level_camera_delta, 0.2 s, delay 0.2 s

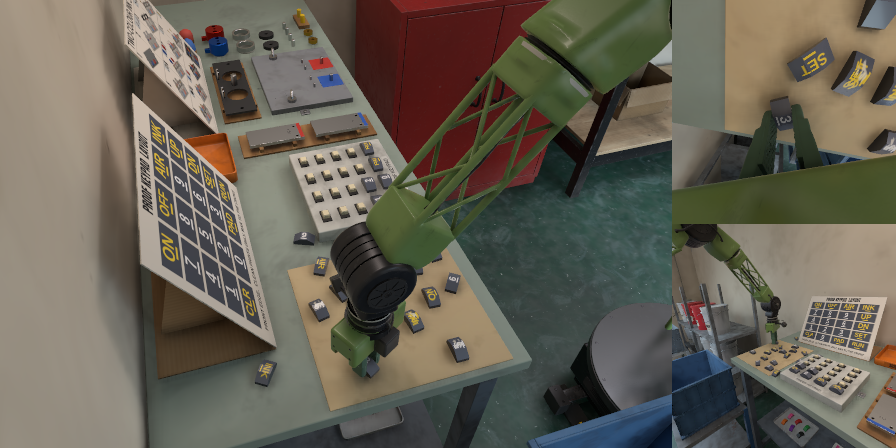R 44 751 438, 0 100 0, 69 0 72, 20. Base. Camera 1613, 0 70 71, 100 0 0

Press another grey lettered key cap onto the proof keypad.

R502452583500447500490 B500500500
